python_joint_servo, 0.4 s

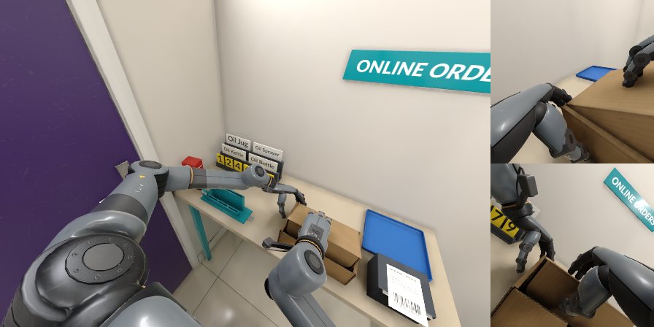R joints 14 16 -61 118 -42 -87 68, 479 9 123, 47 -5 -88, 88 -9 47, 48, tips 17 15 124, 26 79 125, 6 80 124, -15 77 121. L joints 52 60 -76 82 -40 29 142, 581 82 61, -21 -49 -84, -82 56 -12, 78, tips 17 1 123, 28 -93 125, 6 -94 125, -17 -94 121. Torso joints 662. Base. Camera 125 44 611, 69 40 -60, 50 -87 0
right.servo_j([0.240, 0.277, -1.062, 2.054, -0.729, -1.521, 1.182])
right.gripper.move(0.048)
right.move_thumb(0.017, 0.015, 0.124)
right.move_index(0.026, 0.079, 0.125)
right.move_middle(0.006, 0.080, 0.124)
right.move_ring(-0.015, 0.077, 0.121)
left.servo_j([0.903, 1.044, -1.321, 1.422, -0.699, 0.513, 2.481])
left.gripper.move(0.078)
left.move_thumb(0.017, 0.001, 0.123)
left.move_index(0.028, -0.093, 0.125)
left.move_middle(0.006, -0.094, 0.125)
left.move_ring(-0.017, -0.094, 0.121)
torso.move(0.662)
base.move(0.000, 0.000, 0.000)

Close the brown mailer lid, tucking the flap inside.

right.servo_j([0.237, 0.208, -0.992, 2.079, -0.532, -1.625, 1.065])
right.gripper.move(0.055)
right.move_thumb(0.017, 0.011, 0.124)
right.move_index(0.027, 0.083, 0.125)
right.move_middle(0.006, 0.083, 0.124)
right.move_ring(-0.015, 0.081, 0.121)
left.servo_j([0.903, 1.042, -1.322, 1.421, -0.700, 0.516, 2.479])
left.move_thumb(0.017, 0.001, 0.124)
left.move_index(0.028, -0.091, 0.125)
left.move_middle(0.006, -0.095, 0.125)
